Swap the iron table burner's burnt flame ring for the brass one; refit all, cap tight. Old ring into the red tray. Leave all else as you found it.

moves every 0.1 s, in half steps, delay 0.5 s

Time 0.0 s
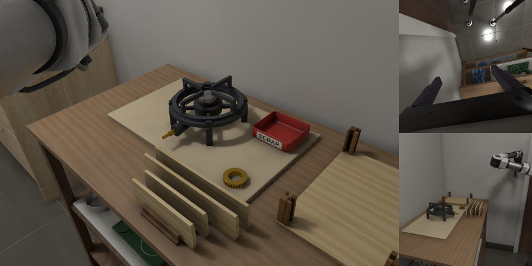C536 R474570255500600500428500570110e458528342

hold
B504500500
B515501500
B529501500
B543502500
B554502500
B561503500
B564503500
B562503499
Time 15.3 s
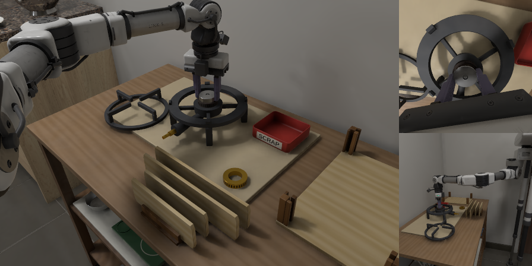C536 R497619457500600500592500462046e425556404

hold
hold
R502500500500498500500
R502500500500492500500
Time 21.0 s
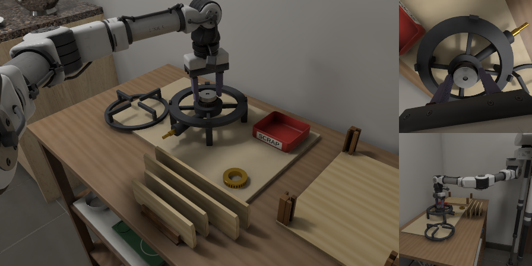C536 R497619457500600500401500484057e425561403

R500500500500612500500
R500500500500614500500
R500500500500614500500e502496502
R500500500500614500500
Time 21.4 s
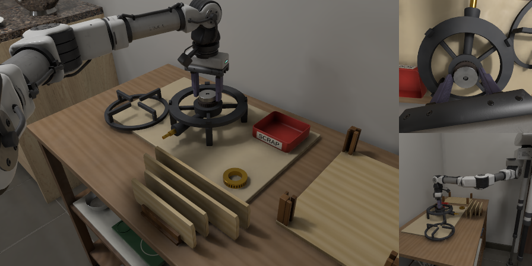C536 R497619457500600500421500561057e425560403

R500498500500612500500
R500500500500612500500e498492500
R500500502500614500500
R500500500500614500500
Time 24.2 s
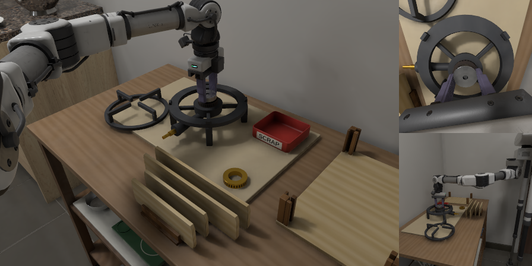C536 R497619457501600500526500597046e425558404

R498500498498388502500e504506499
R498500498498386502500
R497500496498386502500e502502500
R499500496498386500500
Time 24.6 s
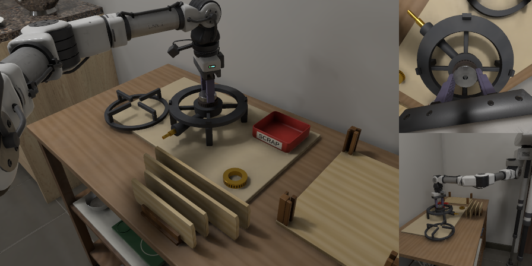C536 R497619457501600500456500590046e424558403

R499500496498386500500e500502500
R499500496498386500500
R499500496498386500500
R499500496498386500500e502508500
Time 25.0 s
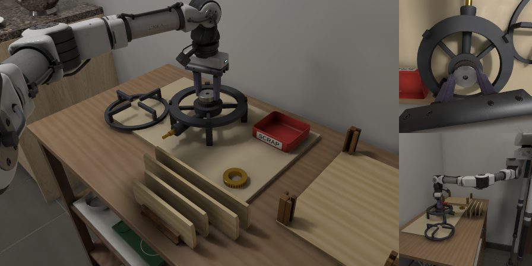C536 R497619457501600501405500530046e425560403

R500500498498388500500
R500500498500388500500e502506500
R502500498500386500500
R502500498500386500500e502506500
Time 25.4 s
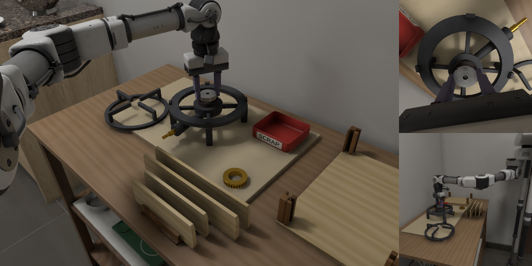C536 R497619457500600501413501451046e425561403

R502500498500394500500
R500500498500432500500
R500500498500472500500
hold
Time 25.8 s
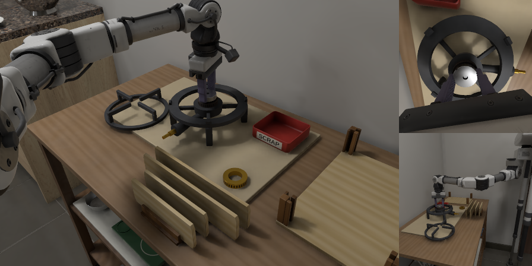C536 R497619457500600500475500403046e425563403

hold
R502500498500504500512
R502500498500508500500
R502500500500518500500
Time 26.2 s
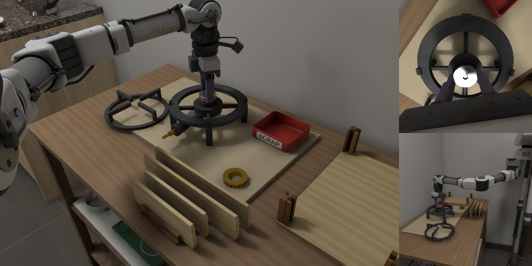C536 R497619457500600500526500403046e425564403

R500500500500534500500
R500500500500566500500e500490502
R500500500500594500500
R500500500500610500500e498486502
R500502500498614500500
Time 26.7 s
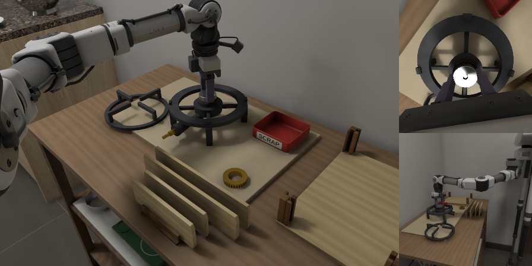C536 R497619457500600500523500403046e425564403

R500500502498614500500
R500498500500612500500e498492500
R500500500500612498500
R498500500500614500500e496488501
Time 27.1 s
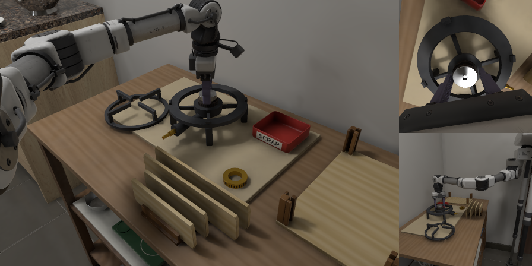C536 R497619457500600500472500404058e425562403

R500500500500614500500
R500498500500612500500
R502500500498612500500e504492501
R500502500500614500500
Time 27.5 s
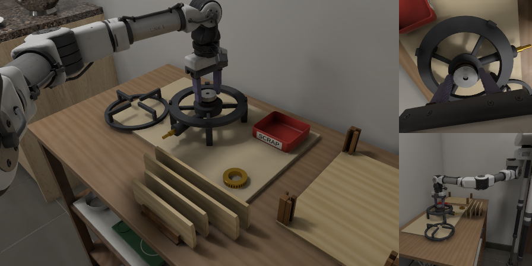C536 R497619457500600500411500454058e425561403

R500500500500614500500
R498500500500612500500e498496500
R500500500500612500500
R500500500500614500500e500488502
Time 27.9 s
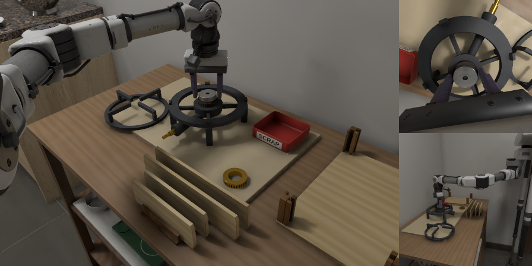C536 R497619457500600500406500533058e425559403

R500500500498614500500
R500498502500614500500
R502500500500612500500e500496500
R500500500500612500500
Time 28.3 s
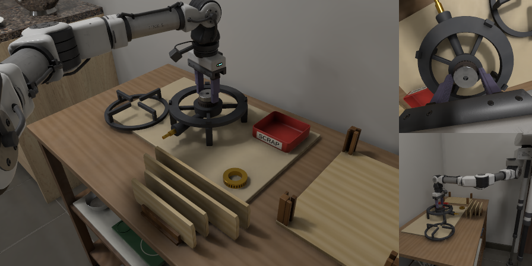C536 R497619457500600500459500591058e425558403

R500500500500614500500
R500500500500614500500e496496499
R500500500500614500500
R500500500498612500500e498492498
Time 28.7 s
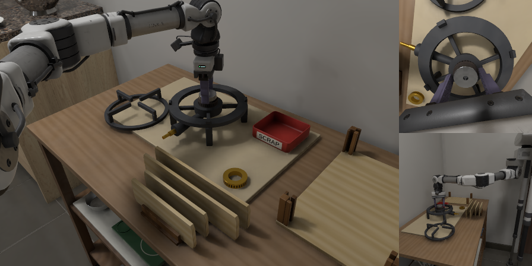C536 R497619457500600500538500592058e425557404

R500500500498612500500
R500500500500608500460
R500500500500578500460e500498500
R500500500500542500460
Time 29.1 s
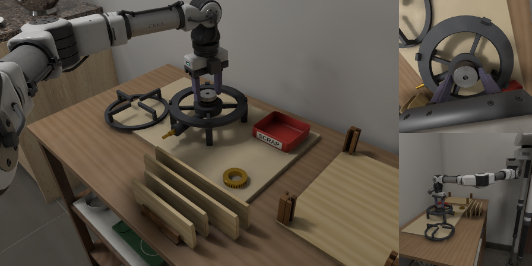C536 R497619457500600501593500536058e425557404

hold
R500500500500496500460
R500500500500474500490
R500500500500454500490
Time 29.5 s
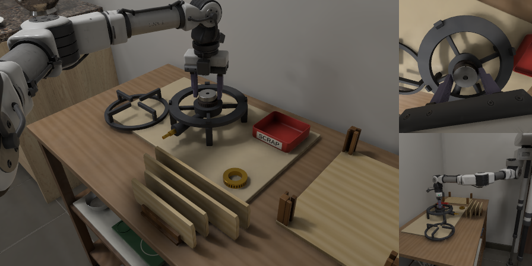C536 R497619457500600500592500460058e425556404

R500500500500426500490e500498500
R500500500500402500500
R500500500500390500500e500500500
R500500500500386500500
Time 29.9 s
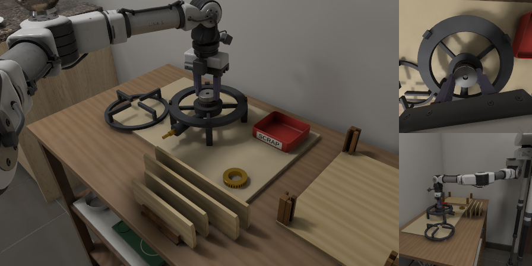C536 R497619457500600500589500454046e425556404

R500500500500386500500e500502500
R500500500500386500500
R500500500500386500500e500504500
R500500500500386500500
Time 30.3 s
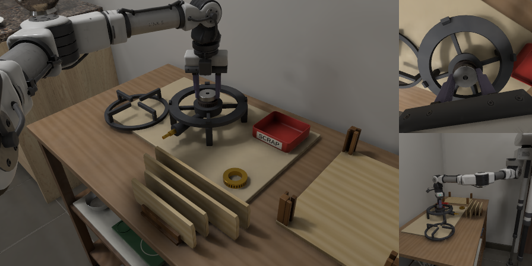C536 R497619457500600500600500509046e425556404

R500500500500388502500e502500500
R498500500500388502500
R498500500500386502500e498500498
R498500500500386502500
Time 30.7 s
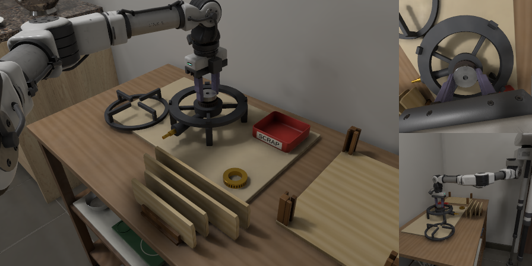C536 R497619457500600500562500579046e425557404

R500500498500386502500
R500500498500386502500e502504500
R500500498500386502500
R498500498500388502500e500500500
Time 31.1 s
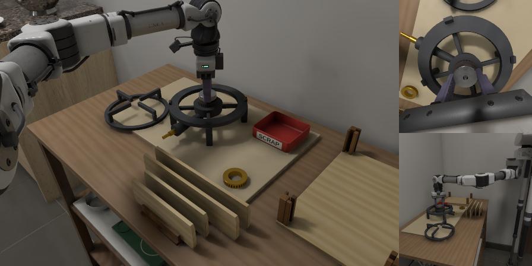C536 R497619457500600500486500599046e425558403

R500500498500388502500
R500500498500386502500e504502501
R500500498500386502500
R500500498498386502500e504504499
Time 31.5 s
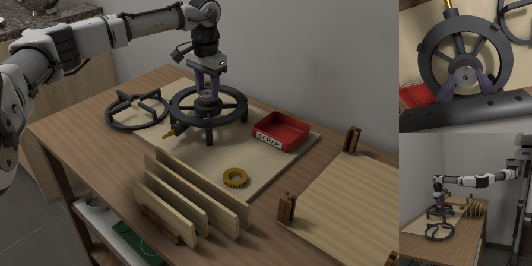C536 R497618457501600500418501557046e425559403

R500500498498386502500
R500500498498386502500e504504499
R500500498498388502500
R500500498498388502500e504504499
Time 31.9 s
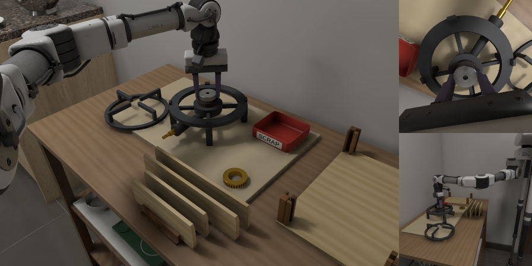C536 R497618457501600500402501480046e424560403

R500500498498386500500
R500500498498394500500e502504500
R500500500498432500500
R500502500498472500500
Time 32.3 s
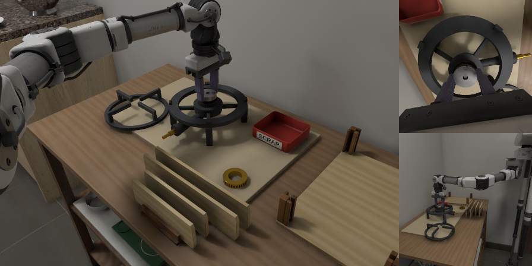C536 R497618457501600501448501415046e425562403

hold
hold
R500502500498504500512
R500502500498508500500
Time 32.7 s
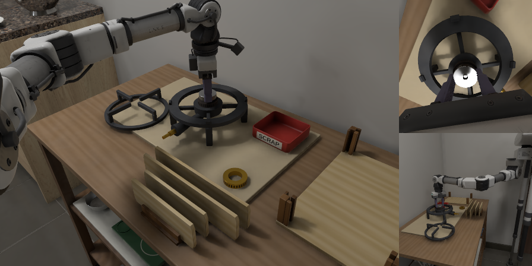C536 R497618457500600501520501402046e425563403

R500502500498516500500
R500502500498532500500
R500500500498564500500
R500498500500594500500e500490502
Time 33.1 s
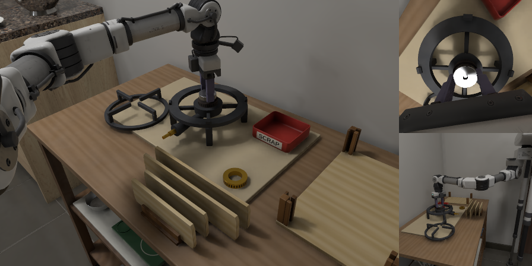C536 R497618457500600501526500403046e425563403

R500498500500610500500
R500500500500614500500e500490502
R500500498500614500500
R500500500500614500500e500492502
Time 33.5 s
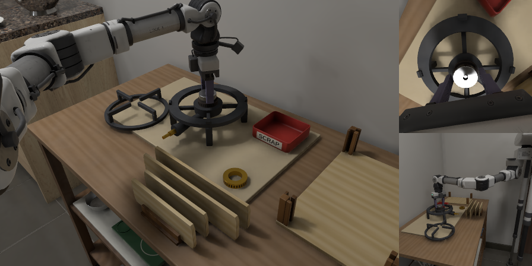C536 R497619457500600500508500400058e425563403

R500500500500614500500
R500500500500614500500e500490502
R500500500498614500500
R500498500498614500500e502490502
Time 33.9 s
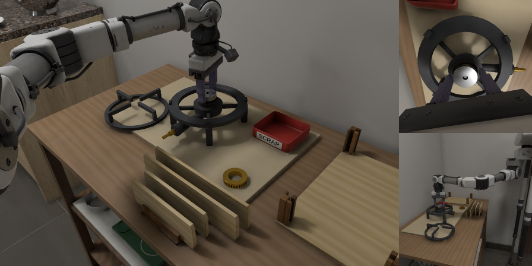C536 R497619457500600500436500423058e425561403

R502500500500614500500
R500500500500614500500e498492500
R500500500500614500500
R498500500500614500500
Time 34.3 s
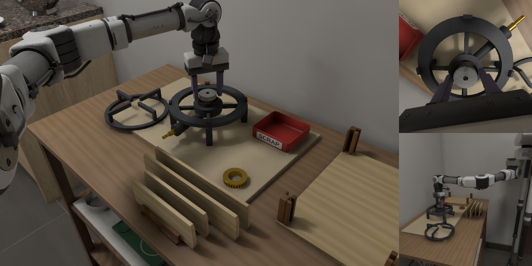C536 R497618457500600500400500494058e425559403

R500500500500614500500e496494499
R500500500498614500500
R500500500498614500500e504494501
R500502500500612500500
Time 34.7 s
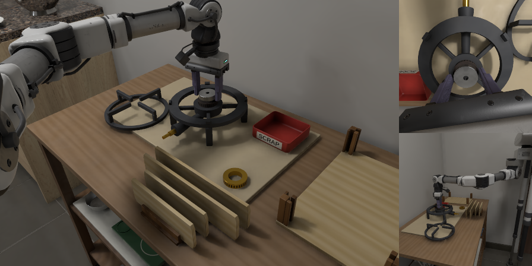C536 R497618457500600500428500569058e425558403

R500500500500612498500e500492502
R500500500500614498500
R500498502500614500500
R500500500500608500460e502496502
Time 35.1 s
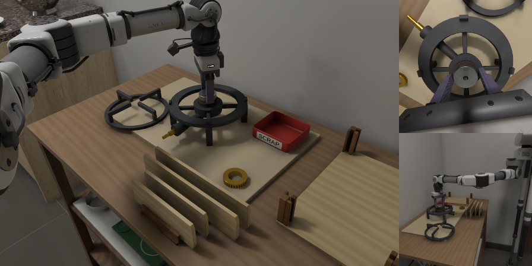C536 R497618457500600500501500600058e425557404

R500500500500578500460
R500500500500542500460
hold
R500500500500496500460
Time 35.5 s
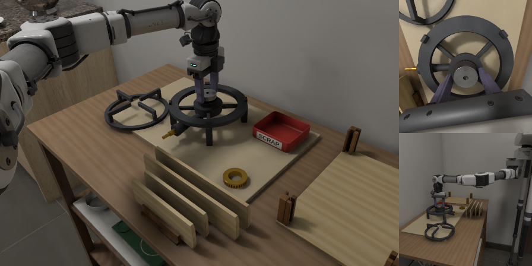C536 R497618457500600500573500568058e425557404

R500500500500476500490
R500500500500454500490
R500500500500426500490e500500500
R500500500500402500500
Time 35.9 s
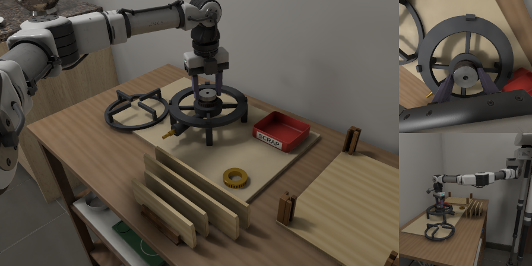C536 R497618457500600500596500526046e425556404

R500500500500388500500e500502500
R500500500500386500500
R498500500500386500500e498500500
R498500500500386502500
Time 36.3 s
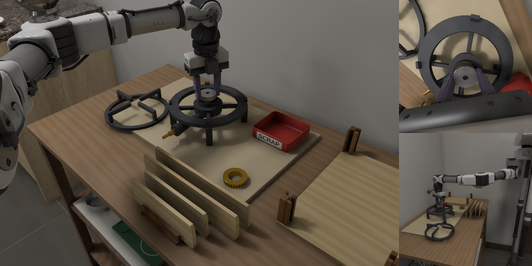C536 R497618457500600500588500548046e425557404

R498500500500386502500
R500500500500386502500e502502500
R500500500500386502500
R500500498500386502500e498500498
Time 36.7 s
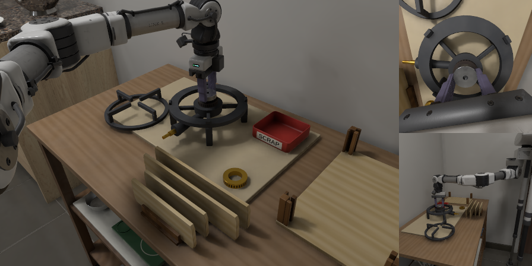C536 R497618457500600500528500596046e425557404

R498500498500384502500
R498500498500384502500e500502500
R500500498500386502500
R500500498500386502500
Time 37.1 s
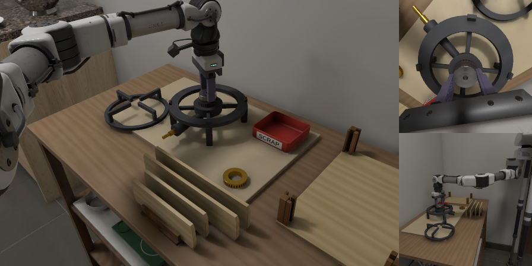C536 R497618457501600500449500586046e425558403

R500500498500386502500e502504500
R500500498500386502500
R500500498498386502500e504502499
R500500498498386502500
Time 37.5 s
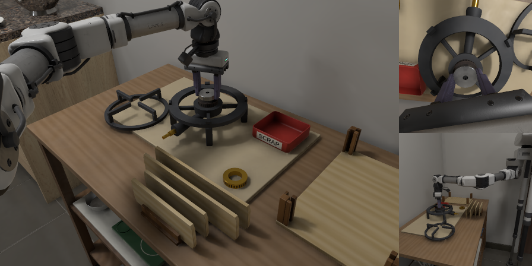C536 R497618457501600500401501511046e424559403

R500500498498386502500e504504499
R500500498498386502500
R500500498498386502500e504504499
R500500498498394500500
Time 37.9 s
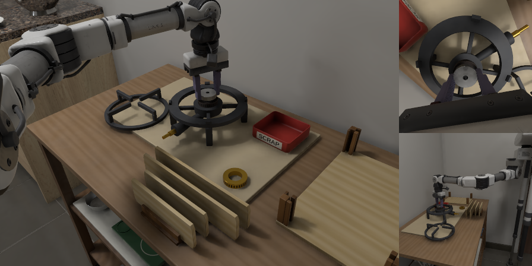C536 R497618457501600500418501443046e424561403

R500500500498432500500
R500500500498472500500
hold
hold
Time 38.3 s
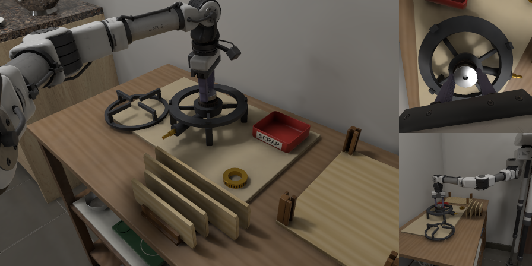C536 R497618457500600501485501401046e425562403

R500500500498502500512
R500500500498506500500
R500500500498518500500
R500500500498534500500
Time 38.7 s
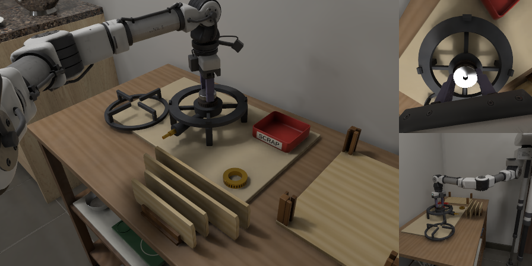C536 R497618457500600501526501403046e425563403

R500500500498564500500e502492502
R500500500498594500500
R500500500500610500500e498484502
R500502498500614500500
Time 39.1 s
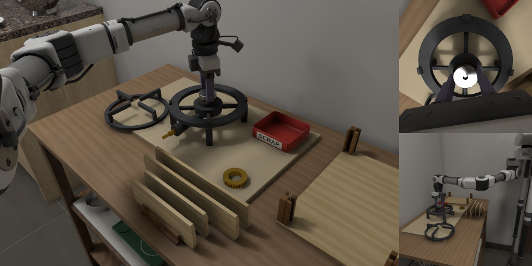C536 R497618457500600501520501402046e425563403

R500500500500614500500
R500500500500614500500e498492500
R500500500500614500500
R500500500500614500500
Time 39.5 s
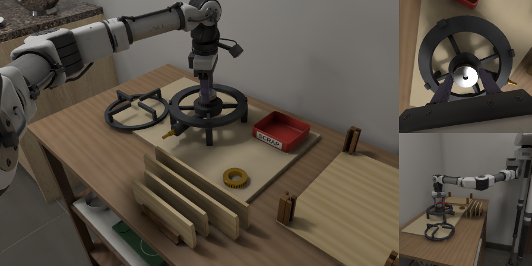C536 R497618457500600500462500408058e425561403

R500500500498614500500e504496501
R500500500498614500500
R500500500500614500500e500490502
R500500500500614500500
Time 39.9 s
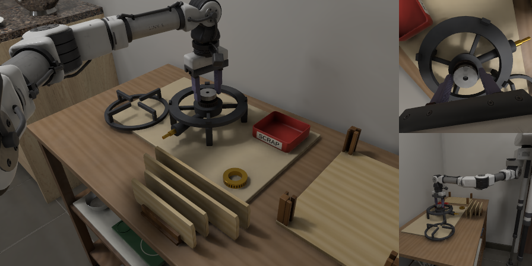C536 R497618457500600501406500465058e425560403

R500498500500614500500e498490500
R500500500500614500500
R500500500500612500500
R500500500500612500500e498492500
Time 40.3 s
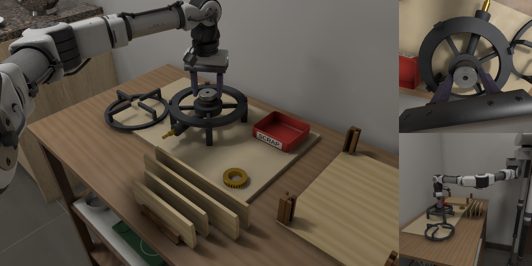C536 R497618457500600500410500544058e425559403

R500500500500614500500
R500500500500614500500
R500500500498614500500e504496501
R500500500498614500500
